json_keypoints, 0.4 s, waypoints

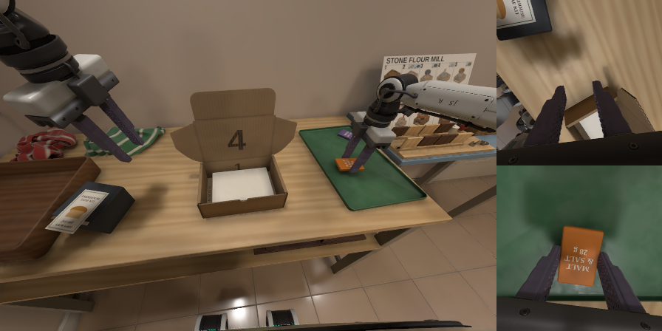R 550 -389 38, 0 0 -100, -100 3 0, 54. L 451 248 216, 15 -7 -99, 95 -25 16, 40. Base. Head -3 46. Camera 151 -4 459, 69 -4 -72, -5 -100 0
{"right": {"points": [549.4, -389.0, 158.1, 586.7, -390.1, 38.2, 512.6, -388.1, 38.0]}, "left": {"points": [433.7, 256.8, 334.5, 479.9, 240.5, 221.0, 423.0, 255.4, 211.4]}, "base": [0.0, 0.0, 0.000], "head": [-0.051, 0.804]}

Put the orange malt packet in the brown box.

{"right": {"points": [533.9, -362.0, 237.2, 570.2, -362.4, 117.3, 498.4, -361.8, 117.0]}, "left": {"points": [433.2, 257.1, 334.6, 479.4, 240.8, 221.1, 422.6, 255.7, 211.5]}, "base": [-0.1, 0.0, 0.000]}
